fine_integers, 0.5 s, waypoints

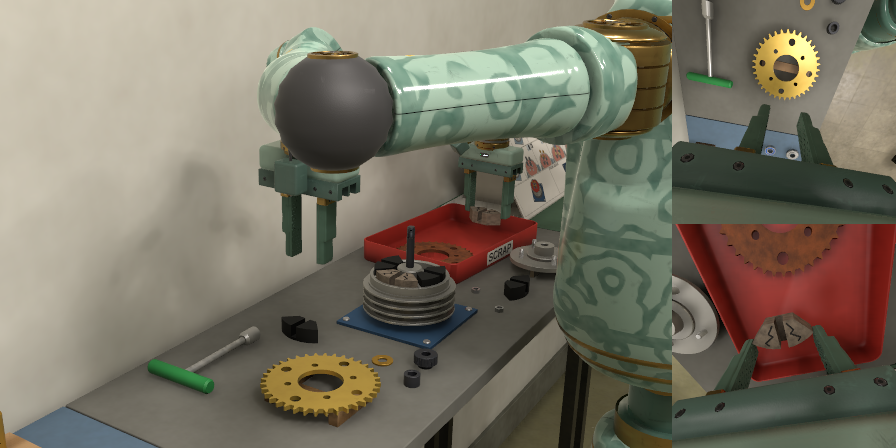R 431 -372 913, 0 0 -100, 99 -12 0, 66. L 359 305 1051, 1 0 -100, -100 1 -1, 34. Base. Camera -196 1081 1402, 53 -79 -32, -83 -56 0
43072,-37227,91258,-23476,-20865,-48,6619,35920,30526,105150,-22083,22308,-71,3377,0,0,0

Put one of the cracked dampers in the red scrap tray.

43313,-37129,89451,-23443,-20958,-42,5948,35928,30560,105135,-22085,22310,-73,3286,30,-22,-4
